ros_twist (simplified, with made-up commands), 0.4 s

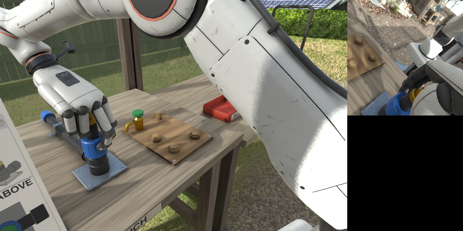R 540 255 116, 1 -1 -100, -79 -62 0, 51, tips 21 29 177, 34 101 178, 9 102 178, -15 61 79, -31 60 72. Base. Camera 41 266 427, 79 -39 -48, -44 -90 0

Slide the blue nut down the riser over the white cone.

twist: {linear: {x: -0.002, y: 0.000, z: 0.002}, angular: {x: 0.00, y: 0.00, z: 0.42}}
gripper: {position: 0.058}
thumb: {thumb_x: -0.003, thumb_y: -0.024, thumb_z: 0.003}
index: {index_x: 0.001, index_y: 0.016, index_z: 0.001}
middle: {middle_x: 0.000, middle_y: 0.019, middle_z: 0.002}
ring: {ring_x: 0.000, ring_y: 0.000, ring_z: 0.000}
little: {little_x: 0.000, little_y: 0.000, little_z: 0.000}
cmd_vel: {linear: {x: 0.000, y: 0.000}, angular: {z: 0.000}}
